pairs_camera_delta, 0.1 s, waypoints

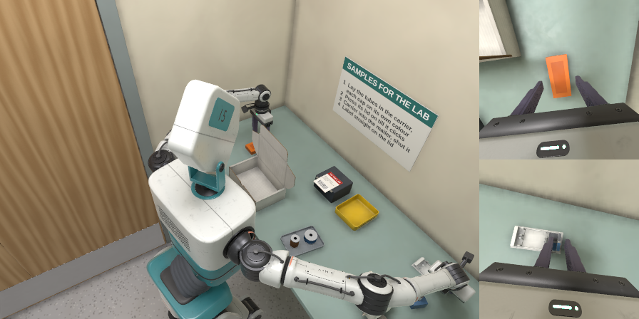R 730 444 1207, 42 41 81, 56 59 -58, 29. L 101 -111 1693, 0 70 71, -50 -62 61, 84. Base. Camera 1196, 0 -70 -71

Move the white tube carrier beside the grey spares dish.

R: position x=+0 y=+0 z=-1 rotation rx=-0.1 ry=-0.1 rz=-0.3 grip=-29 | L: position x=-1 y=+0 z=+0 | base forward=+0 left=+0 turn_left=+0.0
